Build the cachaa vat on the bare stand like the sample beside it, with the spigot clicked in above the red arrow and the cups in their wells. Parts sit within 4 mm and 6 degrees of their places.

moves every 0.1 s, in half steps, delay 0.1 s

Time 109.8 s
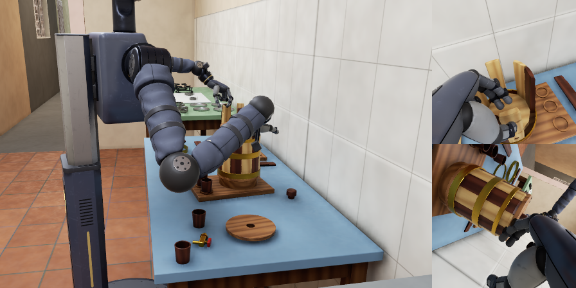C517 R547582560563540567423519561054t515512624i524581625m507581626r490540566l479539559e485584462 L512586712512590457403501474026t514474625i524432626m506433625r490459570l479461560e408533701

L465438444r500500498
L455442427
L449448417
L446452411
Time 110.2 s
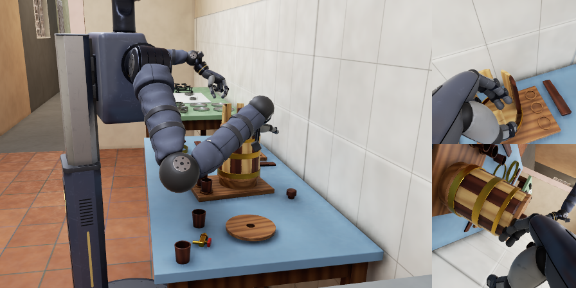C517 R547582560563540567423519561054t515512624i524581625m507581626r490540566l479539559e485584462 L505573701513590458403501474026t514474625i524432626m506433625r490460567l479461560e397529700

L449460419
L458468430
L469478448
L480486465
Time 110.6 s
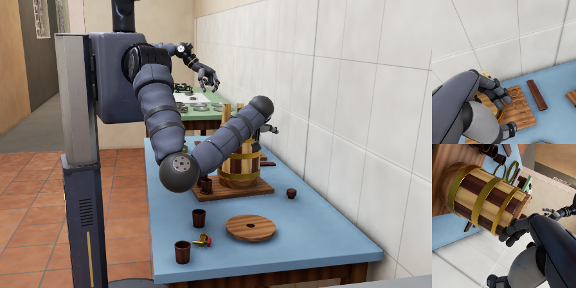C517 R547582559563539567423519561054t515512624i524581625m507581626r490540566l479539559e485584463 L494564684513590458403502474026t514474625i524432626m506433625r490460567l479461560e385528697

L491492485
hold
L500500500
hold
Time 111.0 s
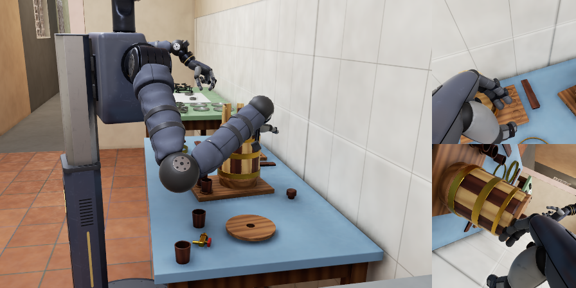C517 R547582559563539567423519561054t515512624i524581625m507581626r490540566l479539559e485584462 L492562679513590457403501474026t514474625i524432626m506433625r490460567l479461560e382527696

hold
B500500498
B500500492
B500500485
